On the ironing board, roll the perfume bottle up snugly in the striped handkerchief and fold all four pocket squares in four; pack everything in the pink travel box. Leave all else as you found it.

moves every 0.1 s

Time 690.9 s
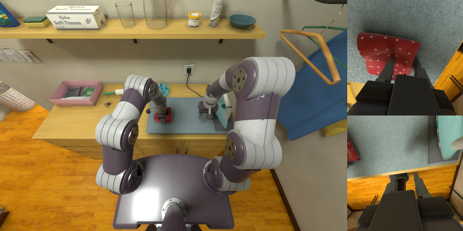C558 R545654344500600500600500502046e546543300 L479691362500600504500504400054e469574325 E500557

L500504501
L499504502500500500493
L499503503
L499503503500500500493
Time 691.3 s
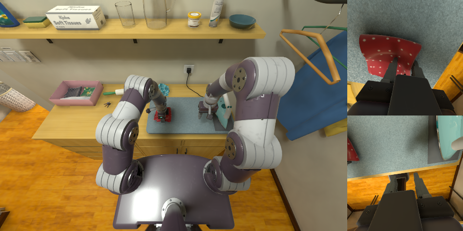C558 R545654344500600500600500502046e545543300 L479691363500600504500504400039e469575325 E500557

L499504504
L499504503500500500493
L499503504
L499503503500500500493
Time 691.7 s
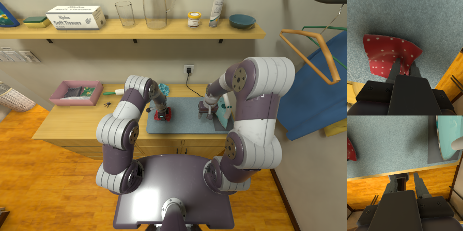C558 R545654344500600500600500502046e545543301 L479691365500600504500504400026e469575326 E500557

L499503504
L499504503500500500493
L499504504
L499503504500500500494
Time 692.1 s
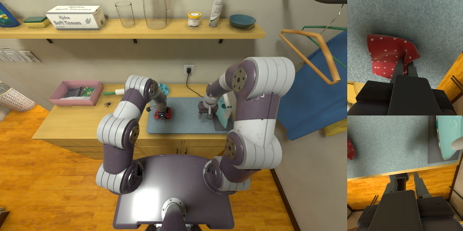C558 R545654344500600500600500502046e545543301 L479691366499600504500504400014e469576327 E500557

L499503505
L500504505500500500494
L500503505500500500494
L499503505500500500495
